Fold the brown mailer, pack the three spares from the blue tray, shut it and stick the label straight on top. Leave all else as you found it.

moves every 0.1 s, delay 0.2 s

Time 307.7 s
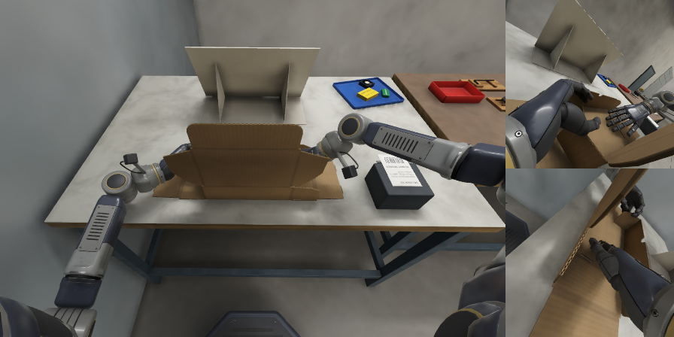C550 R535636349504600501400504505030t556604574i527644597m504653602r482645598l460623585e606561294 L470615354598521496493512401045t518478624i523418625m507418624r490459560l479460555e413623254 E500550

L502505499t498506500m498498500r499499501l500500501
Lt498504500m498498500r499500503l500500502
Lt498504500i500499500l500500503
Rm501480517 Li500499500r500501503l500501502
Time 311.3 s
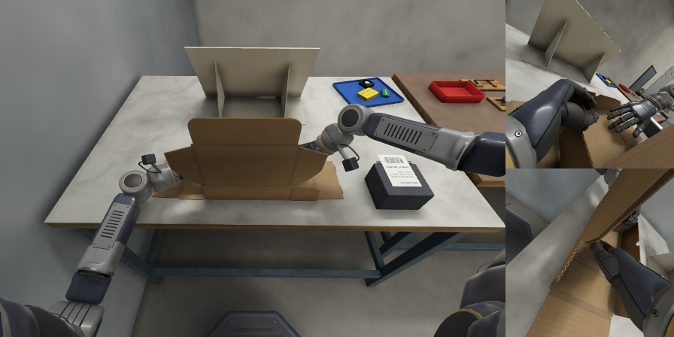C550 R535628349507600500400507505021t556604574i527644597m505636618r482645598l460623585e605555295 L479617356598522498495514401011t518465624i524439626m508439625r490459565l479460558e415623256 E500550

R544485500500502502500m499518484e518498478
R544490496501503503500m499510491e519498474
R543496491502504502500m500505495e519502472
R541502485502506502500e520505466
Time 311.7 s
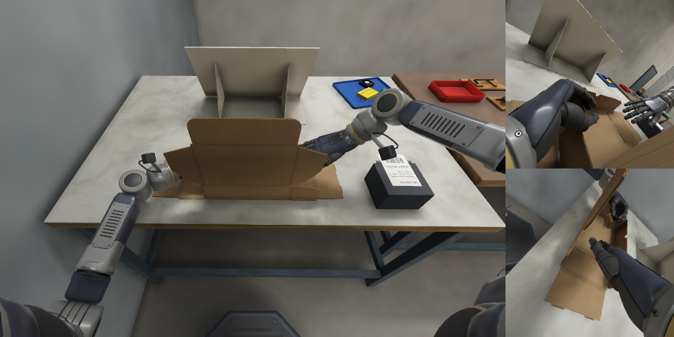C550 R552620349504600500400504508029t556604574i527644597m505651605r482645598l460623585e612552286 L478616356597522498495513401012t518466624i524439626m508439625r490459565l479460558e415623256 E500550

R539507480503507502500e520505460
R534510474503507502500
R526511469503506502500
R513512464502505503500e512508456
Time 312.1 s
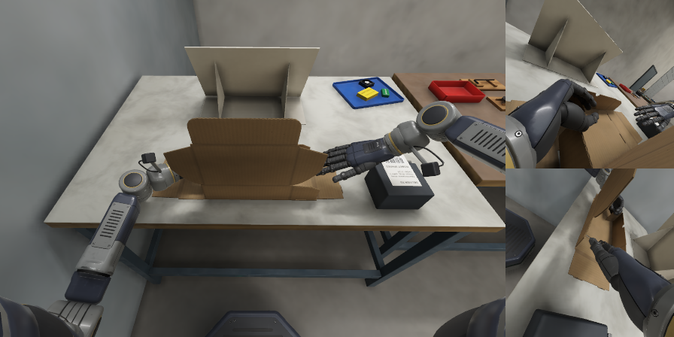C550 R571622342500600504401500517030t556604574i527644597m505654602r482645598l460623585e621554271 L478616356597522498495513401012t518466624i524439626m508439625r490459565l479460558e415623256 E500550

R502512459502503504500e508508456
R496511458502502504500e505510456
R493511460502502505500e502511457
R489510470501501505500e500510469
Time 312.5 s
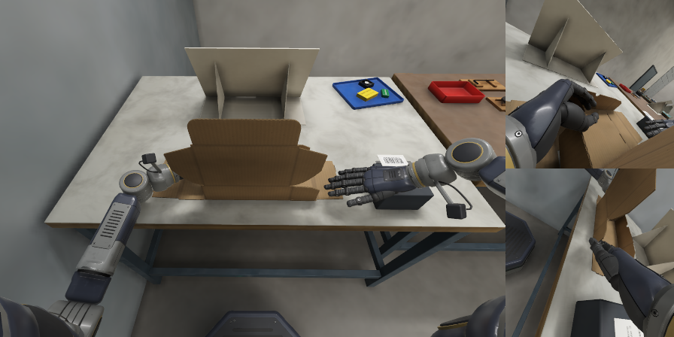C550 R575627325495600508403494523030t556604574i527644597m505654602r482645598l460623585e627558251 L478617356597522498495513401012t518466624i524439626m508439625r490459565l479460558e415623256 E500550

R485509481501499504500e499511483
R481508493501499504500e499511497
R479507500500499504500e499511507
R478506503501498504500e499511510
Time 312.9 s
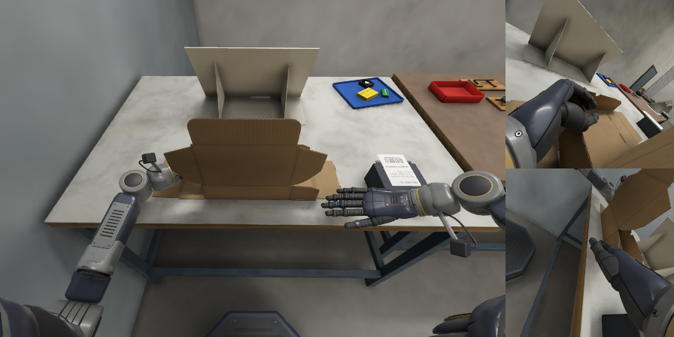C550 R570632314489599511404486524030t556604574i527644597m505654602r482645598l460623585e627562237 L478616357597522498495513401012t518466624i524439626m508439625r490459565l479460558e415623256 E500550

R480506503501498504500
R487503501
R495501500
hold
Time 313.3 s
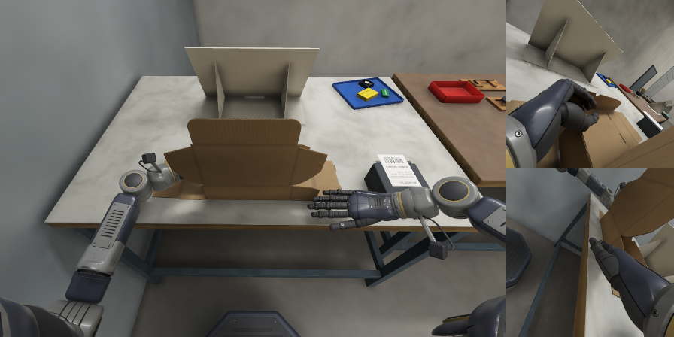C550 R561634315483598511404481521030t556604574i527644597m505654602r482645598l460623585e627567240 L478617357597522498495513401012t518466624i524439626m508439625r490459565l479460558e415623256 E500550

hold
R505499511500499500500
R510499523500498499500
R508499529500498499500e498502528
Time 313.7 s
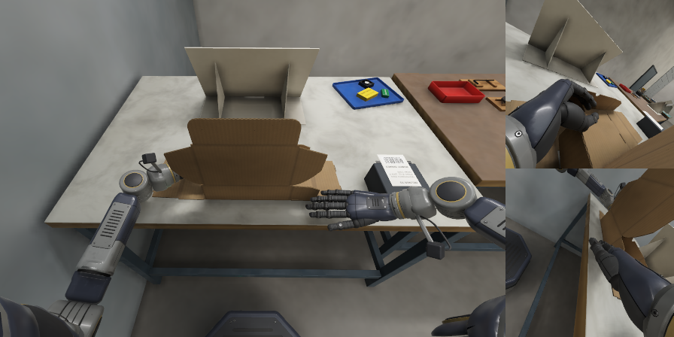C550 R562634317483598511404481521030t556604574i527644597m505654602r482645598l460623585e627569242 L478617357597522498495513401012t518466624i524439626m508439625r490459565l479460558e415623256 E500550

R502499530499497499500e497500532
R497500532498495499500e494500540
R491502534498492499500e489502548
R486502533497490498500r498500500e485501550
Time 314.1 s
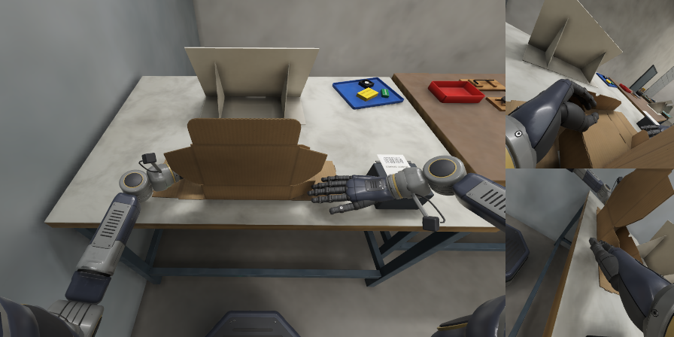C550 R564634328483598509403482517030t556604574i527644597m505654602r484645598l460623585e626569252 L478617357597522498495513401012t518466624i524439626m508439625r490459565l479460558e415623256 E500550

R483502530497488498500e481501549
R481501526497487498500e477501548
R479501523497486498500m499500499e474501544
R477501520500485498500e473499540
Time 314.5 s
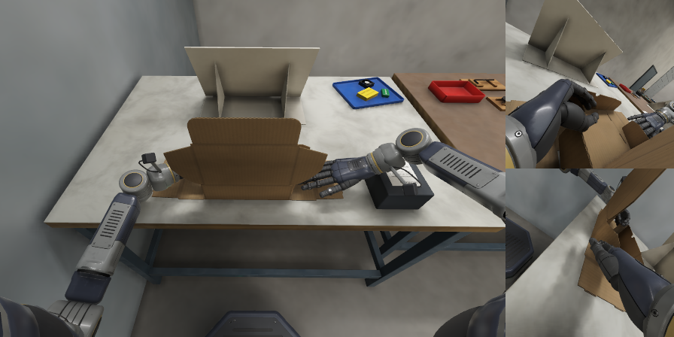C550 R558635342484599502401484501030t556604574i527644597m505654602r482645598l460623585e619569273 L478616356597522498495513401012t518466624i524439626m508439625r490459565l479460558e415623256 E500550

R475501517502484498500m499500499
R474501513504484497500m499500500r501500500
R473501509504483497500m499499501
R473500505502483497500
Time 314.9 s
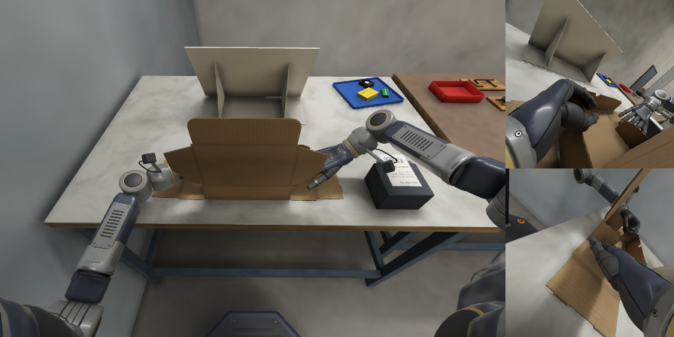C550 R546636351487599499404487474030t556604574i527644597m505653602r482645598l460623585e605570294 L479616356597522498495513401012t518466624i524439626m508439625r490459565l479460558e415623256 E500550

R473501502499483497500i500501499
R476502499496484497500m500501499e466498523
R480501497495487498500i501501499e470496518
R490487505500496498500i501500500
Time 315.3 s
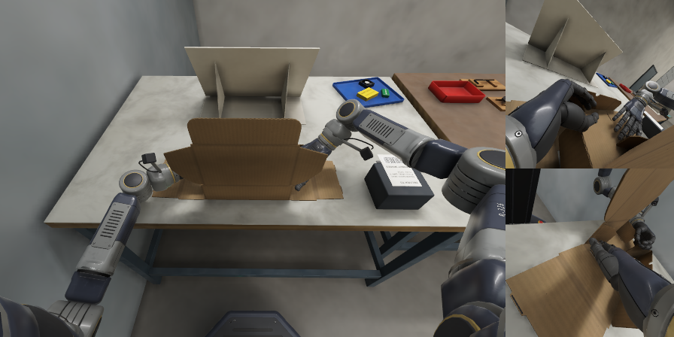C550 R537636352491600496412490453029t556604574i526644597m504652603r483645598l460623585e595570302 L479616356597522498495513401012t518466624i524439626m508439625r490459565l479460558e415623256 E500550

R499473513505504498500i502501499
R506474510506508498500
R508484502504509499500
R508489497502509499500i501500498
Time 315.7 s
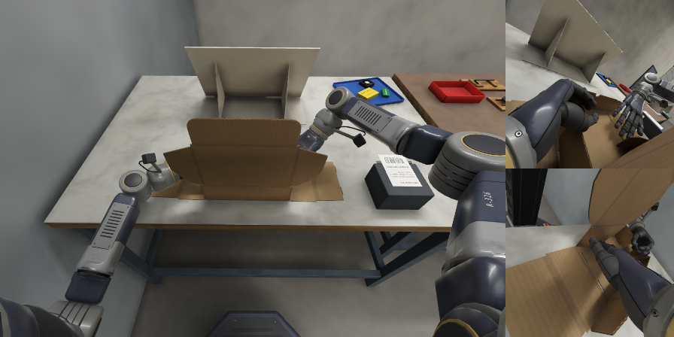C550 R534629355494600498414494450030t556604574i527644597m504653602r483645598l460623585e589566307 L479616356597522498495513401012t518466624i524439626m508439625r490459565l479460558e415623256 E500550

R508490496501510498500
R510487496500514497500i500500499e518485488
R513482495499517496500i500501498
R514481495498518495500i500502496
